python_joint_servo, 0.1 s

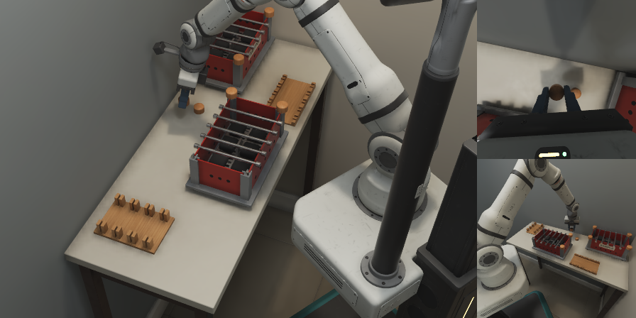R joints -15 42 98 13 30 -45, 635 186 89, 14 16 -98, 76 -65 0, 29. Torso joints 545. Base. Camera -520 819 1271, 56 -39 -73, -57 -82 0
arm.servo_j([-0.270, 0.735, 1.709, 0.230, 0.527, -0.780])
arm.gripper.move(0.029)
torso.move(0.545)
base.move(0.000, 0.000, 0.000)

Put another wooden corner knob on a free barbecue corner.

arm.servo_j([-0.320, 0.637, 1.812, 0.246, 0.543, -0.846])
arm.gripper.move(0.025)
